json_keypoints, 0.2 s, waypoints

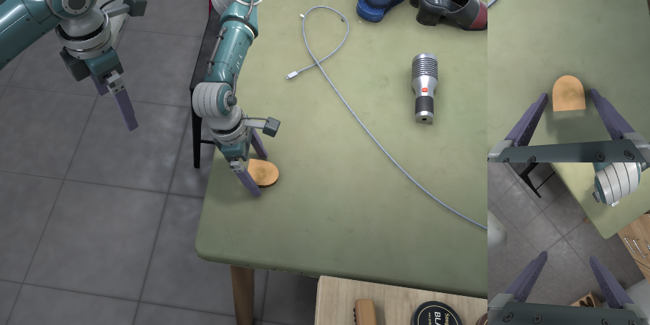R 294 -27 962, 0 2 -100, 100 3 0, 80. L 415 170 716, 26 24 -94, 70 -72 0, 80. Camera 805 -139 1569, -43 30 -85, 59 81 -1
{"right": {"points": [293.2, -29.5, 1081.5, 243.7, -28.4, 961.3, 343.7, -25.2, 961.8]}, "left": {"points": [384.8, 141.2, 828.6, 450.2, 134.5, 716.5, 380.5, 206.1, 716.1]}}

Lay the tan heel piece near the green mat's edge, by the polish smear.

{"left": {"points": [385.1, 141.1, 828.3, 436.4, 148.7, 716.0, 395.0, 192.2, 716.0]}}
